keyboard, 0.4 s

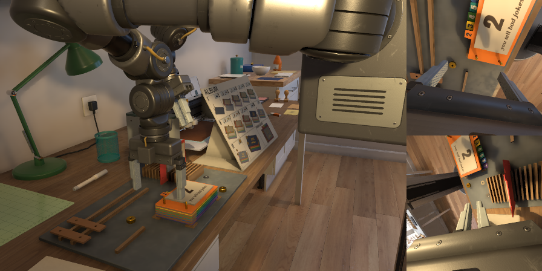R -55 228 909, 37 87 -34, -74 49 45, 13. L -111 329 673, 0 100 0, 90 0 -44, 110. Base. Camera 422, -1 29 96, 100 2 0

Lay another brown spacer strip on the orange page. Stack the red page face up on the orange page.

R> a22 f23 w16 i10 q4 j12 L> a89 f4 s14
